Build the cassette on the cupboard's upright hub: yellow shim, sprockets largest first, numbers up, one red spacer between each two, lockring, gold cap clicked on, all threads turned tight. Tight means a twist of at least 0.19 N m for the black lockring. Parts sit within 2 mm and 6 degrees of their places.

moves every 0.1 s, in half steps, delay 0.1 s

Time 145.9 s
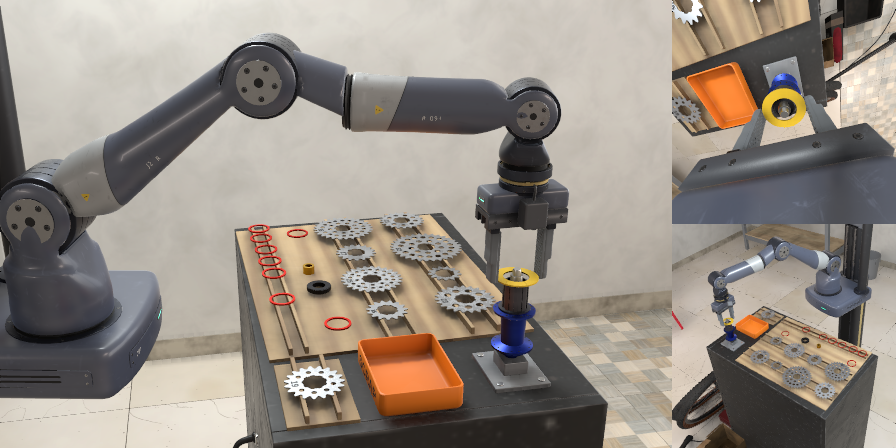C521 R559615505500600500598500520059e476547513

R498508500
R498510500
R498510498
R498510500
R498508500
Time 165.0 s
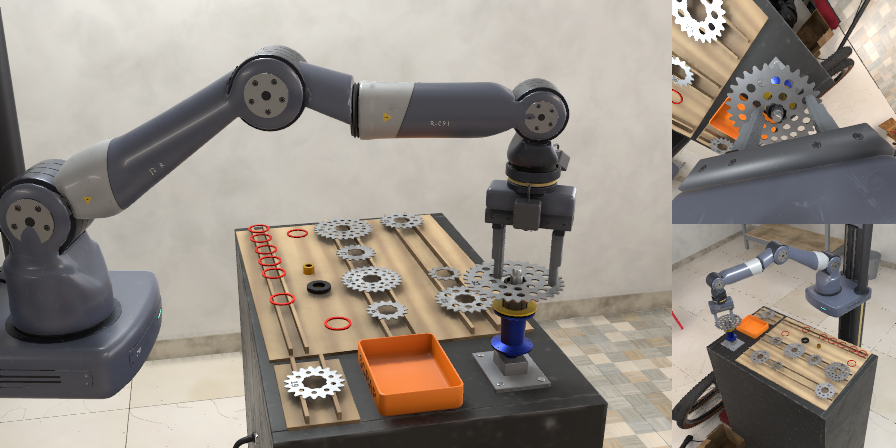C521 R562615505501600500594499467062e478551513

R488494500500502502500
R484492501
R484496501500500500500
R488498500
R494498499
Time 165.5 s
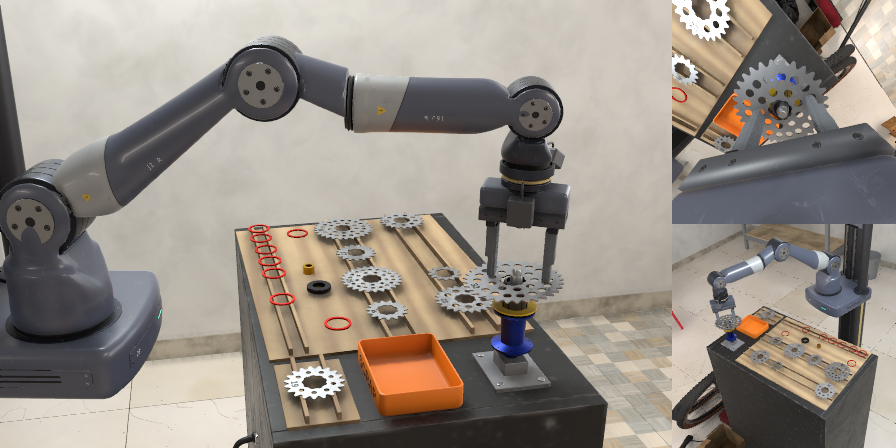C521 R559614506500600500594500466062e476546514

hold
hold
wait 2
R500498498
hold
hold
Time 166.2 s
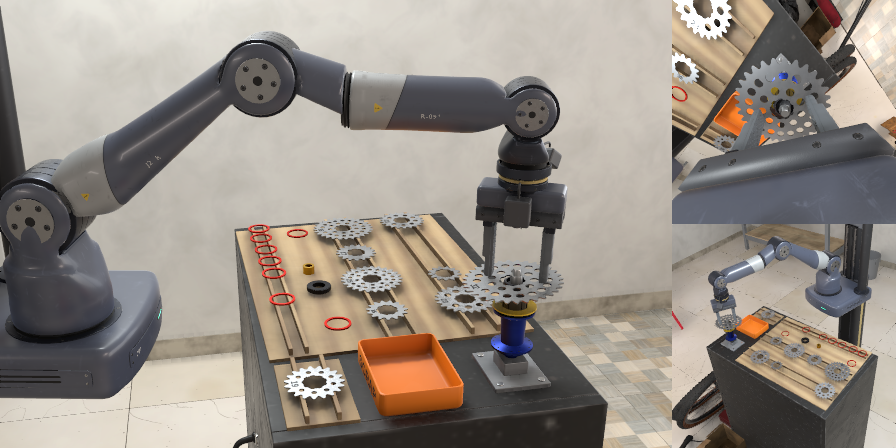C521 R559614505500600500594500466062e476547514

hold
R500500498
R502500500
R504498499
R504498499
R504498499502500498500
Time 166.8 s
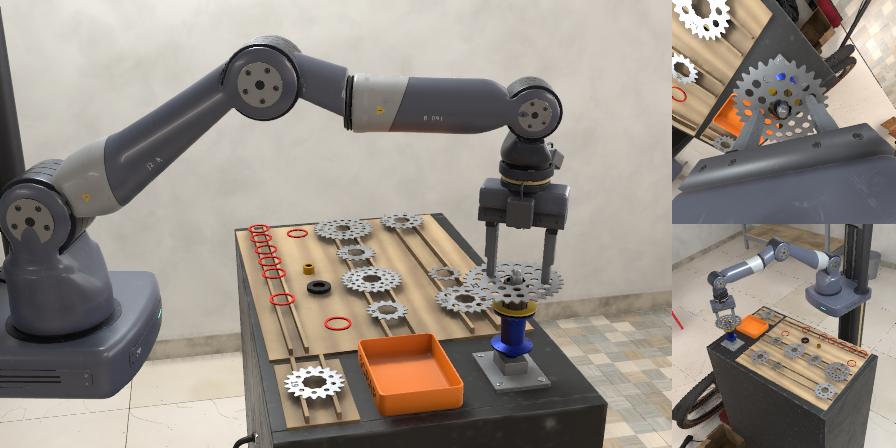C521 R560614505500600500594500466062e477548514

hold
R498500498
R498502498
R498506498
R498508500
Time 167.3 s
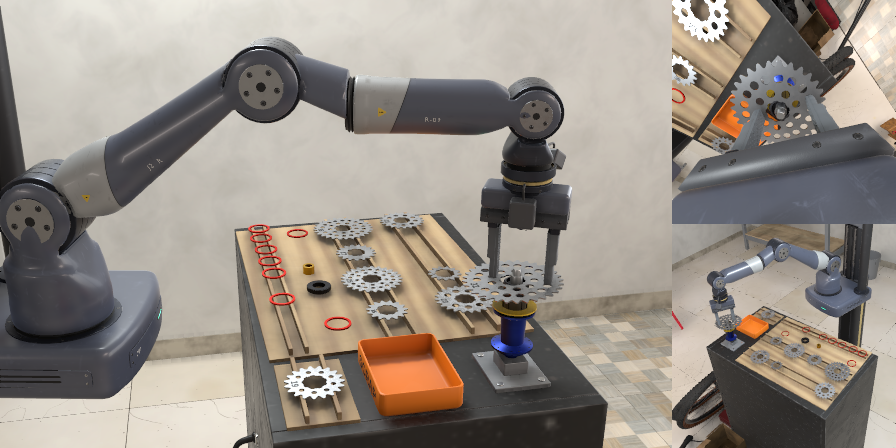C521 R561614505501600501594499466062e477548513

R498510500
R498514500
R498518500
R498522500
R498500500
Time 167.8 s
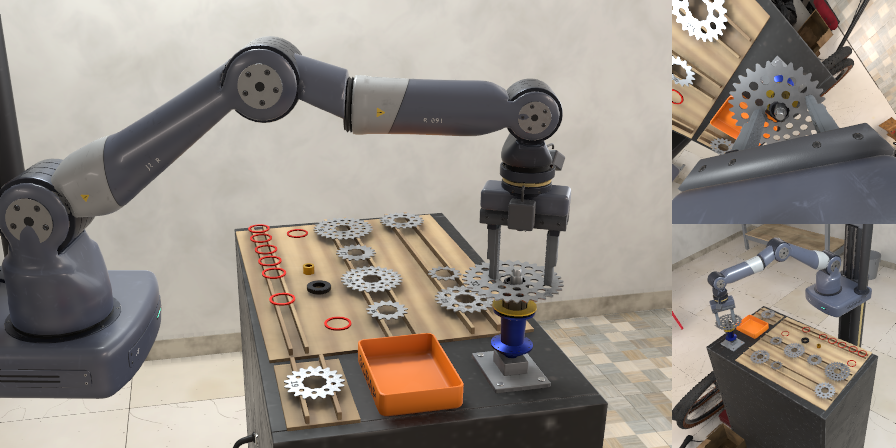C521 R561615505502600500594498466062e477548513

hold
R498500500500500500500
hold
hold
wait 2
R498500500
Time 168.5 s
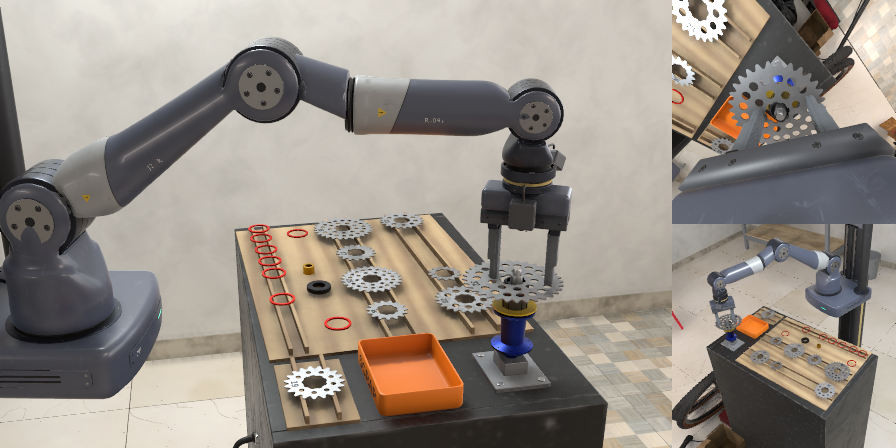C521 R561615505502600500594499466062e477548513

R500500500
R504500499
R504502499
R504502499
R502502500500502500500
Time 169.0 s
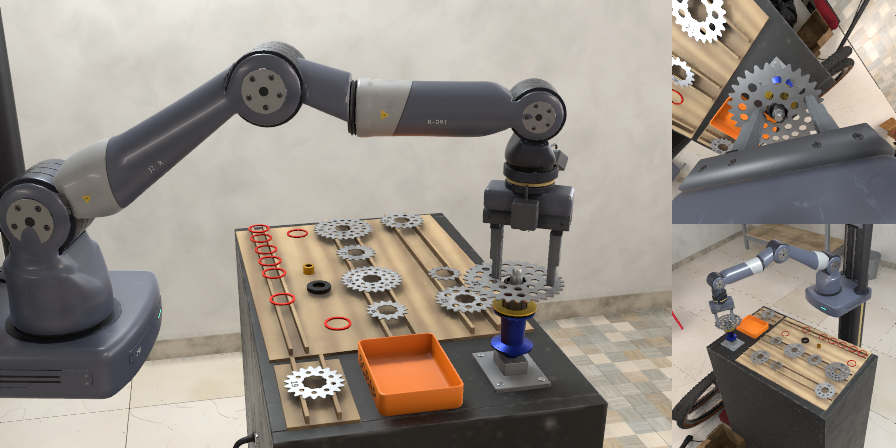C521 R562615505501600500594499466062e478550513

hold
hold
R500506500
R500510500
R498514500
R498518500
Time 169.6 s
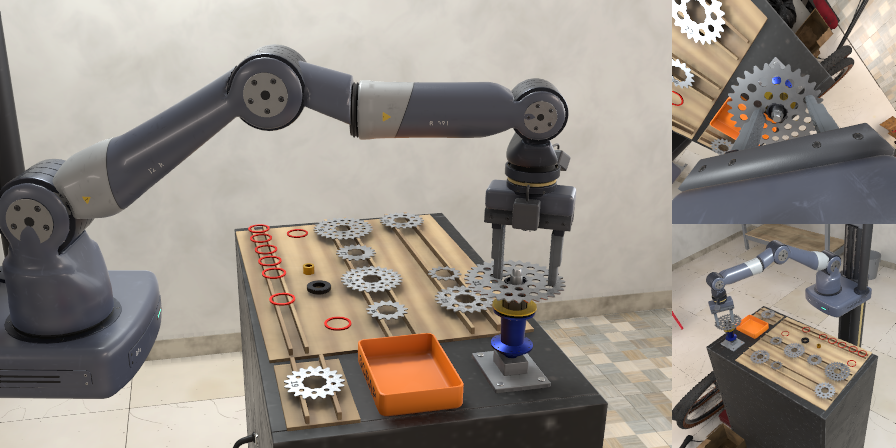C521 R562615505501600500594499465062e478551513

R498524500
R500500500
hold
hold
hold
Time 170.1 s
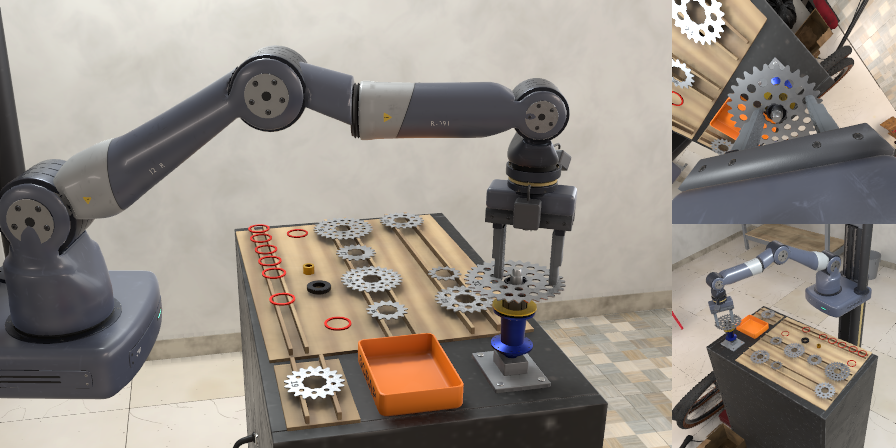C521 R563615505501600500594499465062e478551513

hold
hold
R490496500
R486494499
R482494499
R482496499
